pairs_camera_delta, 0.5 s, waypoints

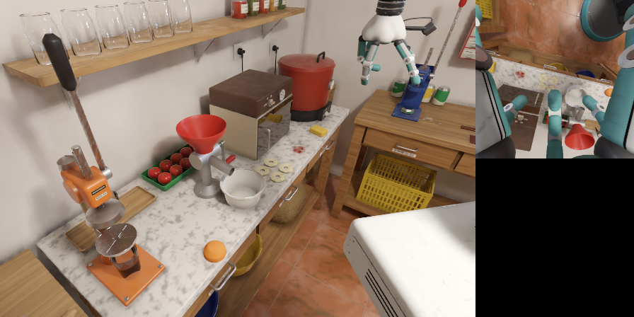R 378 -239 739, 5 78 62, -97 19 -16, 106, tips 0 -118 127, 112 -36 129, 32 45 146, 6 -7 125, -52 -17 146. Camera 1607, -1 -81 -59

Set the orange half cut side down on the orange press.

position x=-72 y=+92 z=-1 rotation rx=+10.6 ry=-10.8 rz=-20.3 grip=+8 thumb thumb_x=+0 thumb_y=+0 thumb_z=+0 index index_x=+0 index_y=-1 index_z=+0 middle middle_x=+0 middle_y=+0 middle_z=+0 ring ring_x=+7 ring_y=-10 ring_z=-21 little little_x=+0 little_y=+0 little_z=+0
